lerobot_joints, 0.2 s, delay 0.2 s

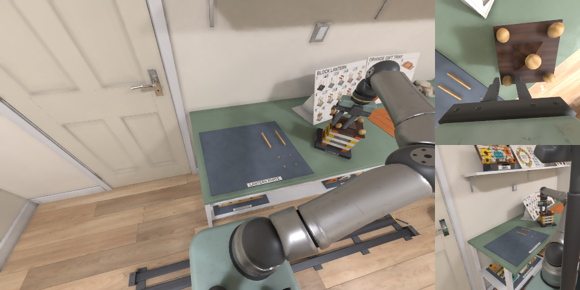R joints 90 59 81 64 -58 96 14, 376 -520 155, 0 0 -100, -66 -75 0, 34. Torso joints 380. Base. Camera 9 133 588, 64 -15 -75, -22 -98 0
{"j1.pos": 90.4, "j2.pos": 58.8, "j3.pos": 80.7, "j4.pos": 64.2, "j5.pos": -58.2, "j6.pos": 95.9, "j7.pos": 14.2, "grip.pos": 31, "t1.pos": 379.9, "forward.pos": 0.0, "left.pos": 0.0, "turn_left.pos": 0.0}

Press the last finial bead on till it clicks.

{"j1.pos": 88.7, "j2.pos": 56.4, "j3.pos": 80.5, "j4.pos": 59.6, "j5.pos": -56.6, "j6.pos": 99.4, "j7.pos": 12.2, "grip.pos": 31, "t1.pos": 380.0, "forward.pos": 0.0, "left.pos": -0.2, "turn_left.pos": 0.0}
